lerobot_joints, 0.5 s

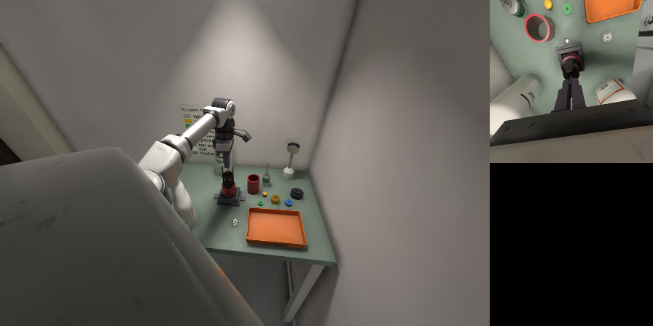R joints -96 105 85 73 77 100 70, 556 506 1093, -1 0 -100, -75 -66 0, 5. Torso joints 670. Base. Head 46 35. Camera 231 63 1479, 57 59 -57, 72 -69 0
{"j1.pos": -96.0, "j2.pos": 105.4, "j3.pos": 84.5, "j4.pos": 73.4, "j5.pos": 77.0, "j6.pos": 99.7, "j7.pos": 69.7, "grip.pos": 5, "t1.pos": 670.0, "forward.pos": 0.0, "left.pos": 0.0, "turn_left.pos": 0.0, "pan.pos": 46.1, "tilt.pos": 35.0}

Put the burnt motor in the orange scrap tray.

{"j1.pos": -93.8, "j2.pos": 109.9, "j3.pos": 82.2, "j4.pos": 67.5, "j5.pos": 74.6, "j6.pos": 104.7, "j7.pos": 71.9, "grip.pos": 0, "t1.pos": 670.0, "forward.pos": 0.0, "left.pos": 0.0, "turn_left.pos": 0.0, "pan.pos": 46.1, "tilt.pos": 35.0}
